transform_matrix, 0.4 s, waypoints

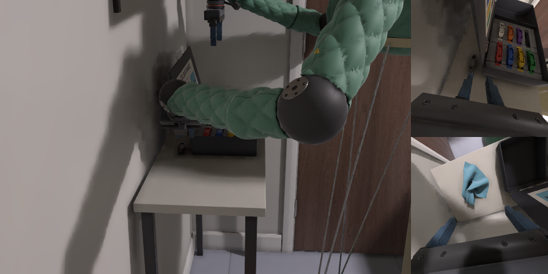R 644 -449 255, 0 0 -100, 0 100 0, 110. L 624 148 88, 8 -68 -73, -99 -12 0, 28. Base. Camera 274 1470 593, 20 -91 -35, -98 -21 -2
right matrix: -1.000 0.000 -0.002 0.644 0.000 1.000 0.001 -0.449 0.002 0.001 -1.000 0.255; gripper: 0.110
left matrix: 0.087 -0.993 0.081 0.624 -0.724 -0.118 -0.679 0.148 0.684 0.001 -0.729 0.088; gripper: 0.028
base: 0.000 0.000 0.000

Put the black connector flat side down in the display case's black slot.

right matrix: -1.000 0.000 -0.001 0.644 0.000 1.000 0.001 -0.450 0.001 0.001 -1.000 0.255
left matrix: 0.079 -0.993 0.093 0.648 -0.641 -0.122 -0.758 0.138 0.763 0.001 -0.646 0.065; gripper: 0.034
